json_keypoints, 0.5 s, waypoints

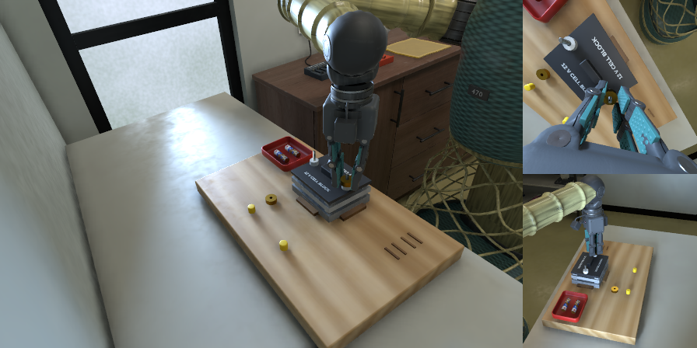R 701 171 122, 1 0 -100, -73 68 0, 21. Camera 982 591 504, -22 -77 -60, -93 35 -11
{"arm": {"points": [699.9, 170.2, 242.4, 715.6, 156.7, 122.4, 685.5, 184.7, 122.4]}}

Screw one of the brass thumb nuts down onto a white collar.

{"arm": {"points": [699.1, 169.4, 241.9, 704.4, 160.8, 121.9, 695.5, 178.7, 121.9]}}
